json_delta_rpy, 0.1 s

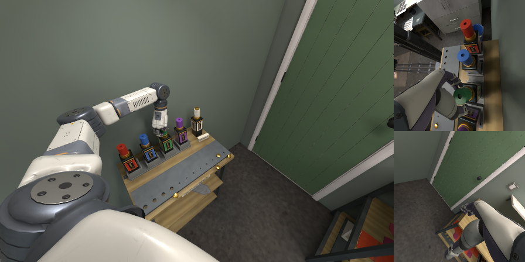R 427 -456 392, 0 0 -100, 100 0 0, 96, tips 15 -12 123, 21 106 124, 4 106 125, -13 107 122, -28 104 102. L 503 511 230, 36 11 -93, 89 27 38, 44, tips 15 -17 124, 24 -76 126, 6 -75 125, -10 -43 56, -22 -42 51. Base. Head 32 44. Camera 119 44 764, 61 38 -69, 53 -85 0

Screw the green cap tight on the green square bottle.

{"left": {"position": {"x": 0.8, "y": 0.4, "z": 0.9}, "rotation": {"roll": 0.3, "pitch": 0.0, "yaw": 11.5}, "grip": 0.51, "ring": {"ring_x": 0.0, "ring_y": -2.7, "ring_z": 2.5}, "little": {"little_x": -1.1, "little_y": -1.7, "little_z": 1.2}}}
